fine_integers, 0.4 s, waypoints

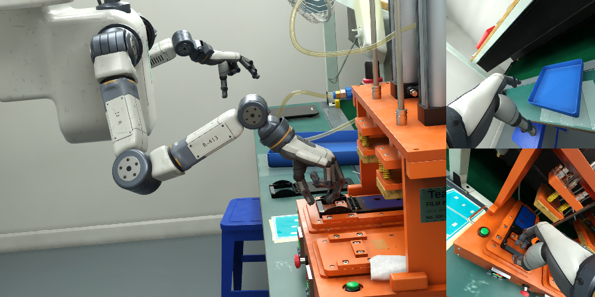R 455 -338 148, 6 0 -100, 100 0 6, 20, tips 15 29 125, 24 64 126, 6 64 126, -10 40 66, -22 39 59. L 308 461 250, 29 17 -94, -81 -47 -34, 96, tips 15 12 123, 24 -106 124, 6 -107 126, -10 -40 66, -22 -39 59. Camera 336 -1738 630, -4 97 -25, 99 2 -10
45455,-33775,14836,21825,21922,648,2035,1546,2895,12480,2391,6439,12564,605,6422,12562,-1010,4035,6603,-2156,3931,5921,30845,46144,24952,-24533,14065,-2464,9600,1499,1218,12302,2399,-10583,12426,639,-10659,12554,-979,-4031,6610,-2151,-3901,5941

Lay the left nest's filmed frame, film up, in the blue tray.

45573,-33729,13100,21895,21996,387,2081,1536,2876,12474,2393,6432,12565,629,6380,12517,-1013,4053,6611,-2129,3940,5915,30823,46142,24949,-24534,14064,-2463,9600,1503,1198,12352,2393,-10588,12453,635,-10665,12551,-982,-4047,6603,-2131,-3899,5952
